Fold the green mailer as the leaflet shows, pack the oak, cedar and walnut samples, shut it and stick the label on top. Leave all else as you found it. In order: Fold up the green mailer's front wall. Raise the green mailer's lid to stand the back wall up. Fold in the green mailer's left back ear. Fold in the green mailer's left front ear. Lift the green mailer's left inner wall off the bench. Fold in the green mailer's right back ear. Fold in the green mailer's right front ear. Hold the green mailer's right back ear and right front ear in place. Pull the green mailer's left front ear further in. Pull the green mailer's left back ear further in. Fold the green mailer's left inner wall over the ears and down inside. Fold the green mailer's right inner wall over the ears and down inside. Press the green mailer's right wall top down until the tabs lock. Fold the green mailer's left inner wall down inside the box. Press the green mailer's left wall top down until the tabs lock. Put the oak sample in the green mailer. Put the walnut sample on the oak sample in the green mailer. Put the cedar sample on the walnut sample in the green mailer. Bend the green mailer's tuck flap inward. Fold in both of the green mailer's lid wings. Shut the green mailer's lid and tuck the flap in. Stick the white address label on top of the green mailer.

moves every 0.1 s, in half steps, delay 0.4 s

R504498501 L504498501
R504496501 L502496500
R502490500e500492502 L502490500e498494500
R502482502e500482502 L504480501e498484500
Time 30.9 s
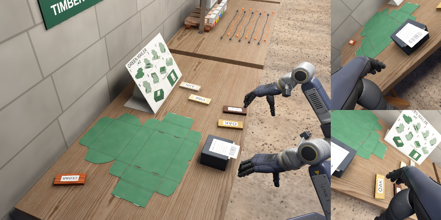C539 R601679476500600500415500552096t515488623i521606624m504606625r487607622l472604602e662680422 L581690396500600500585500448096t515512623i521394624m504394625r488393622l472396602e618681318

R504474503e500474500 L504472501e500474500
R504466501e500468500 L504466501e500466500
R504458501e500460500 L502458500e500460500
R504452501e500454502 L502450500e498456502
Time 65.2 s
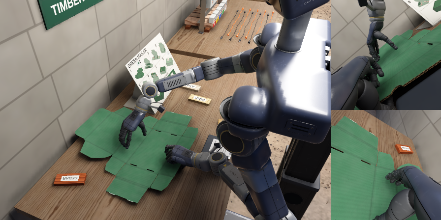C539 R469714468502600495429498430095t515493624i521603625m504602626r487603622l472601604e554654517 L507722443454585527573553457026t516481606i516424608m506456574r490460566l479461560e577677345

R515554494
R502550498
R500536498
R502534500 Lt499501499
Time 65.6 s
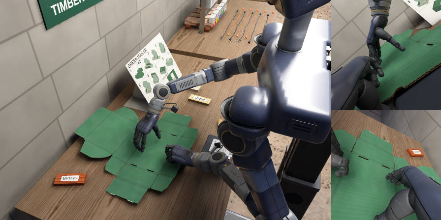C539 R484717463508599489431498428096t515491624i521603625m504603625r487603622l472601604e565658521 L507722443454585527573553456027t516482607i516424608m506456574r490460566l479461560e577677345

Rt499503501m499502502 Lt499501498
Rt498505501
Rm498503502
Rt498507502m498504502 L496496497t500501498
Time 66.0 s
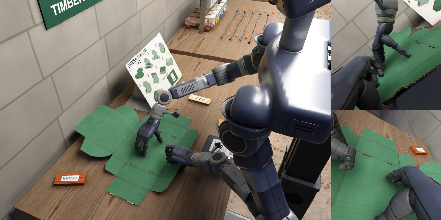C539 R484723463506599488430495428096t516488623i521603625m505601624r487603622l472601604e567662518 L508722443454585527573553457028t516483608i516424608m506456574r490460566l479461560e577677345

Ri500498501m498502502 L489478492503498505500t500500498
Rt499508503i500497501m499501502 L481456489505494509500
Rt499509503 L470446499507494509500t498499498
Rt499508502 L458450510507494509500
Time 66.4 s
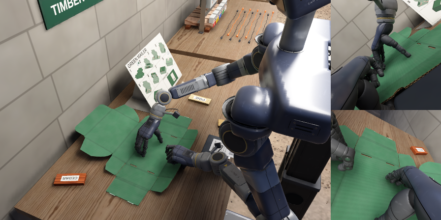C539 R484723463506599488430496428096t516487623i521603625m505600624r487603622l472601604e567662518 L508722443454585527573553456028t516483607i516424608m506456574r490460566l479461560e577677345

R504530501t499506502 L447462518505488509500
L440474521503482509500t498498498
Rt499510502i500499500m499499501 L437490525503478509500
Rt499511503i500498501 L437504525503474509500t498498498
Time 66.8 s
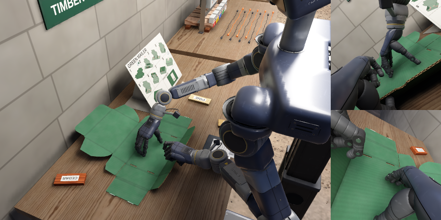C539 R484723463506599488430495428096t516488623i521600626m505601624r487603622l472601604e567662518 L504714443449581528571559461029t517484607i516424608m506456574r490460566l479461560e577677345

L444516522503476507500
Rt499510503i499500500 L455522517503482505500
Rt499509502i500501499m499500502 L470514510501490504500
Rt499507502i500503499 L488504502500498500500
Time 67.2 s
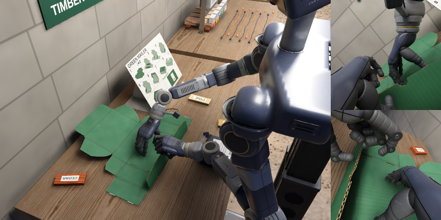C539 R484723463506599488430496428096t516488623i521599626m505601624r487603622l472601604e567662518 L494709446441577524571564471027t516483606i516424608m506456574r490460566l479461560e571682353

Rt499505501i500503499 L505488491499508494500t501500499
Rt499504502i500505499m499500502 L517474482496516489500t501501499
Rt499504501 L516464476493520483500t501501499
L504460474491520478500
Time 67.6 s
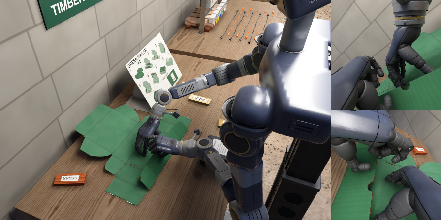C539 R484723463506599488430496428095t516489623i521597627m505602623r487603622l472601604e567662518 L486712449435574517572567481027t514482606i516424608m506456574r490460566l479461560e561686360

Rt499504501 L486454470493518477500
Ri500501500 L477454464496518473500t498498498
Rt499503501 L468466459498516471500t499500500
Rm500501502 L458472457502514474500t500501500
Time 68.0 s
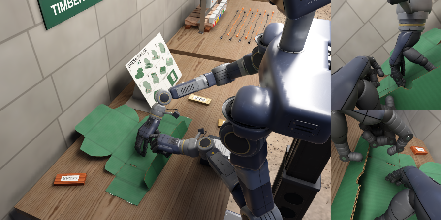C539 R484723463506599488430496428096t516488623i521600626m505601624r487603622l472601604e567662518 L490708446444580520575560472029t517484607i516424608m506456574r490460566l479461560e569683355

L452474454504512472500
R506530501501498494500t499505502m500500502 L447474451505512470500
Rt499508502i500499500 L445472449503514468500
Rt499507502 L461478466504510476500
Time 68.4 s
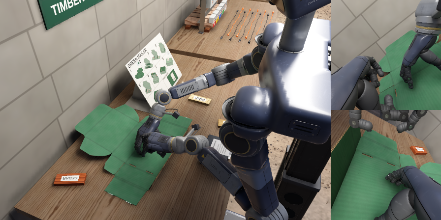C539 R484723463506599489430496429096t516488623i521601626m504602624r487603622l472601604e567662518 L485699437465590524581542460026t516482606i516424608m506456574r490460566l479461560e572682355

Rt499505502i500501500 L484490487
Rt498504502
Rt498504501
Ri500503499m500501502 L500502500
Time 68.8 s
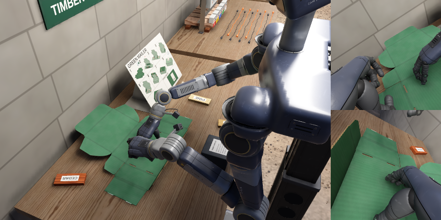C539 R484723463506599488430496429096t517489623i521598626m504602624r487603622l472601604e567662518 L475693427487595529585526453027t516482606i516424608m506456574r490460566l479461560e564686363

Lt500501502i500498503m500500501
Lt502507510i500491512m499499515r500501505l501500501
Rt499504501 Lt501516516i502480516m498481538r499495532l502504516
Lt498524515i503475512m498451547r497466553l498486541
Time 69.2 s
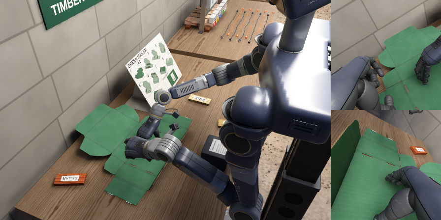C539 R484723463506599488430495428096t517489623i521600626m504602624r487603622l472601604e567662518 L474692426489595530585524453027t516482606i516424608m506456574r490460566l479461560e561687366

Lt497521507i505485505m499442533r497443548l493452545
Lt500513500m500463512r499440522l490436525
Lt500506498i502498499m500481500l495450501
Lt500503499m500491499r500484497l500479494
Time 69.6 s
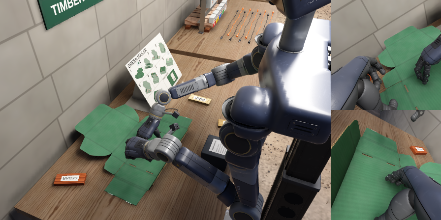C539 R484723463506599488430496429096t516488623i520599626m504601624r487603622l472601604e567662518 L474692426489595530585524453050t517493620i517407623m505449603r489461587l480465570e561687366

Lm500493500l501493497
R508528501 L496502499500502498500t500492502i500500499m500505501r500502499l501505503
R512512500t499504501e497494504 L468504497508502489500t500489502i500509500m500513501r500512500l500506503
R517494495503494496500t499502501i501504499m500502501r500501500l500502499 L436506492517502478500t500491501m500512500r500513500l500507504
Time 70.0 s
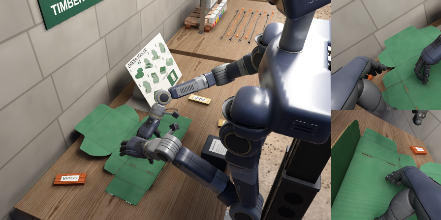C539 R484723463506599488430496429096t516488623i520599626m504601624r487603622l472601604e567662518 L474692426489595530585524453096t516511623i521399626m504398625r488397622l471401605e561687366

R531490483506486501500i501505499r500502500 L422504492524502475500t500495500i500506499m500504500r500505500l500502501
R547492473509480505500t500498500l500502499 L423502490524502473500t500496500i500500499m500504500r500504500l500502501
R557496468509478509500m500501500 L427500487524502473500t500498500i500499500m500501500r500503500l500502501
R557498468509476509500i500502499e523500510 L427502487524502475500t500491500i500503500m500503499
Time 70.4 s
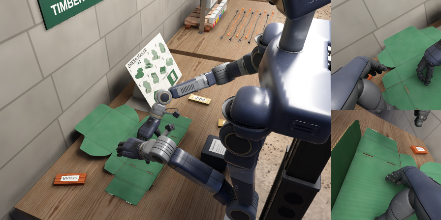C539 R485723463507599489430497428096t516490624i520599626m503604624r487603622l472601604e567661519 L472693426493594532585523453089t515506624i521402627m504401626r488399621l472403606e559687368

R553502472509480507500e517498509 L425506490522502475500t500498500i500501500m500500499
R544506476507486505500e517502505 L422508492522502473500t500491500i500505500m500503499
R535506481e516504500 L419514498520500475500t500502500i500500499m500501500
R529506484500498500500 L420522506517500478500i500499500
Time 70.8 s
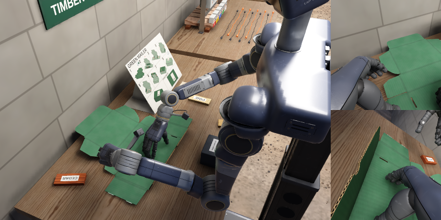C539 R493722458504600495440498420096t515489624i521602626m504604625r487605622l472603603e572661521 L455694425512587548588513454077t515499625i521408626m504408626r488407621l472406608e540687378

R524502488 L433532516512500486500i500498500
R524502488 L448538524507500493500
R524502488i500505498m500499500 L459542530
R526502488i500506498 L463542531
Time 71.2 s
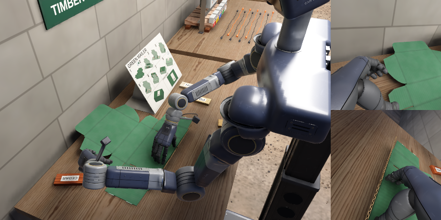C539 R503722453500600500449500414096t515489623i521600626m504605625r487605622l472603603e576662522 L436695424530572563589502454068t515494625i521411625m504410625r488409621l472407608e520681383

R526502490i501507498m500499501 L479528519
R522500491i501507498 L495510507
R503484507502500500500i501506498 L502502500
R484470526503500505500m501498500
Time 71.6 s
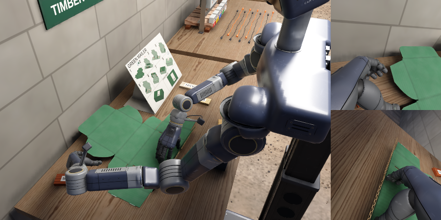C539 R508723451500600499449499414096t515489623i520600626m504605625r487605622l472603603e579663522 L424703430535566566588500453072t515497625i521409625m504410625r488409621l472407608e507674385

R479472541513498520500i500499500
R486488549524498538500i500497501m500500499
R493500545527498549500i500497501m500501500
R498508538525498546500
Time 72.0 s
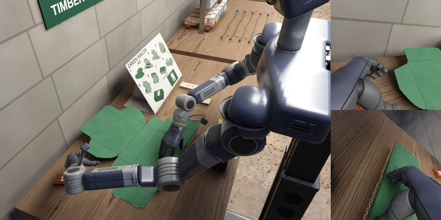C539 R510720451499600500449500414096t515489623i521607624m504604626r487605622l472603603e581663522 L422706432534567566589500454072t515497625i521409625m504410625r488409621l472407608e504672385

R501520522518498529500
R499532506
R498540502502500502500
R500540500
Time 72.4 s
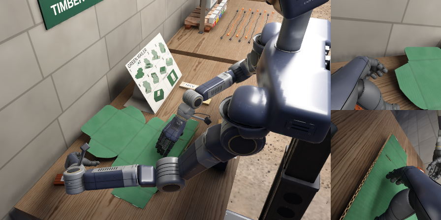C539 R505718461471594516450499413096t515489623i521605624m504604625r487605622l472603603e590662525 L422706432534567566589500454072t515497625i521409625m504410625r488409621l472407608e504672385

R504534503
Rt502502501
Rt505503502i504499501
hold
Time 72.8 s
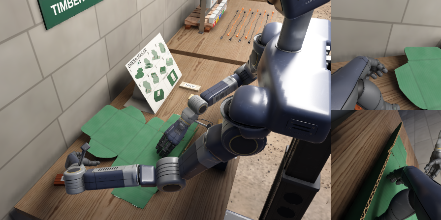C539 R504723463462590519451498413096t514488623i519605624m504604625r487605622l472603603e596664522 L422706432534567566589500454072t515497625i521409625m504410625r488409621l472407608e504672385

Rt507504502i505499501
Rt508504502i506499501
Rt506504502m500499500
Rt504509503i505496502m500498500 L498500500
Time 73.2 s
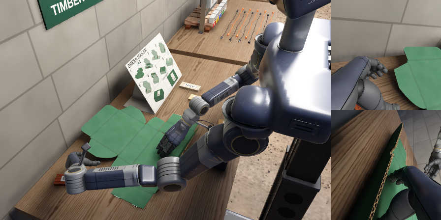C539 R505724462461590519451497413096t510487622i516604624m504604625r487605622l472603603e597665522 L423705432534567566589500454072t515497625i521409625m504410625r488409621l472407608e504672385

Rt504508502
Rt504507502i504497501
Rt504506502 L498500500
hold
Rt504506502i505498501m500501500 L497512508
Rt505505502 L497538520
Rt505504502 L499552532500502500500
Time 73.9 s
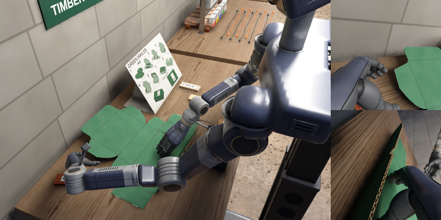C539 R505724462461590519451497413096t511487622i516604624m504603625r487605622l472603603e597665522 L423706431534567566589500454072t515497625i521409625m504410625r488409621l472407608e504672385

Ri505499501 L504550541
L509534544
L517516545500500498500
Rt505505502i505498501 L521492536509498491500
